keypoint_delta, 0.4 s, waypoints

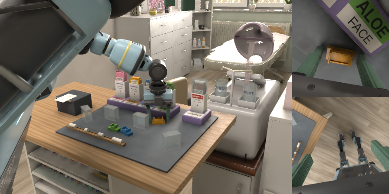R 56 28 529, 0 100 0, 17 0 -99, 110. L 33 508 1029, 0 100 0, 100 0 -1, 64. Base. Camera 534, -1 37 93, 100 4 0

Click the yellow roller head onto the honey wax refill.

R500500500 L499504500501499501500500500 B500500500
